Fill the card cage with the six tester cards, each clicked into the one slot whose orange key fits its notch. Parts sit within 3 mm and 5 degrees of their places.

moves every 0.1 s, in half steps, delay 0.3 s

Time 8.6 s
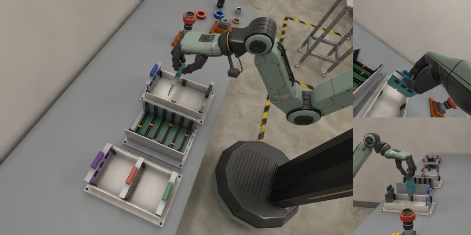C561 R515627365474596511411472537006t520543648i527569650m505568650r484563646e619640339

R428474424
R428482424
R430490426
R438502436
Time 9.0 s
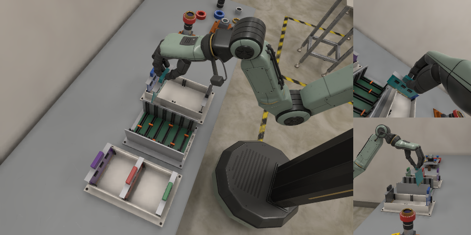C561 R499620349475596511411472537006t520543648i527569650m505568650r484563646e604633334

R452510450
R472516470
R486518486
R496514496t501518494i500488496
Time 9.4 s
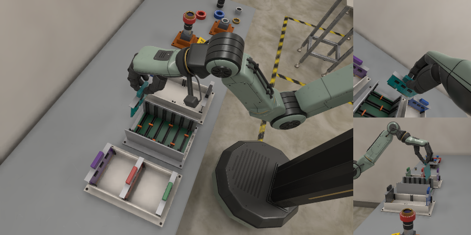C561 R485620335475596511411473537006t520543648i527569650m505568650r484563646e595628327

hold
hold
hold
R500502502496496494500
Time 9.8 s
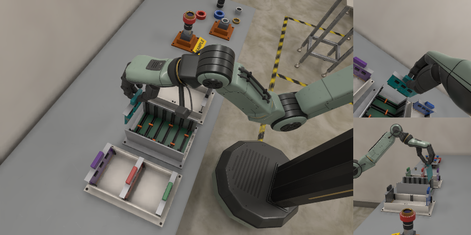C561 R484623333474596511411472537006t520543648i527569650m505568650r484563646e595628326

R498506504492492486500
R496508506492492482500
R498510504492492482500
R500518502
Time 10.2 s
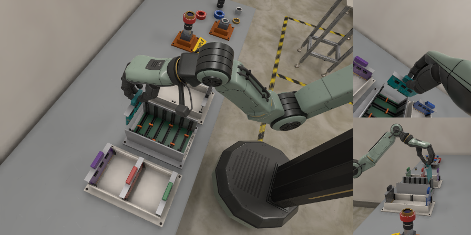C561 R484624333479597508409477535006t520543648i527569650m505568650r484563646e593626327

R500530500
R504540498502500508500
R506542498506500516500
R508540500510500518500
